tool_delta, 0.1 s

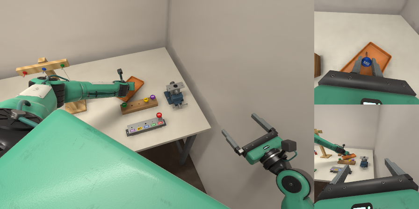R 288 512 280, -37 16 92, 89 -23 40, 110. L -190 805 747, 2 64 77, 100 0 -2, 29. Camera 853, 0 81 58, 100 0 0

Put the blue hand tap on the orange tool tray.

R500500500500500500500 L486499503500500500494
